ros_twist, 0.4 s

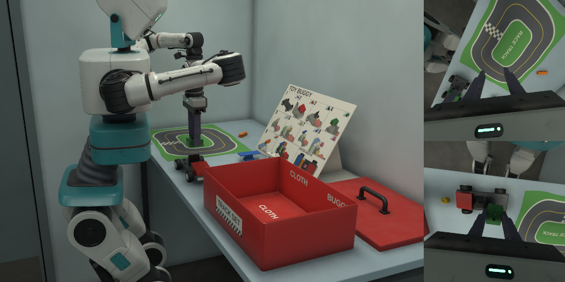R 299 40 889, 0 -1 -100, -14 99 -1, 41. L 339 271 966, 0 0 -100, 63 78 0, 54. Base. Camera 66 -1469 1375, 18 93 -30, 98 -19 -1

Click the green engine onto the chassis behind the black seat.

right_twist: {linear: {x: -0.045, y: 0.045, z: -0.096}, angular: {x: 0.00, y: 0.00, z: 0.11}}
right_gripper: {position: 0.031}
left_twist: {linear: {x: 0.000, y: 0.000, z: 0.000}, angular: {x: 0.00, y: 0.00, z: 0.00}}
left_gripper: {position: 0.054}
cmd_vel: {linear: {x: 0.000, y: 0.000}, angular: {z: 0.000}}
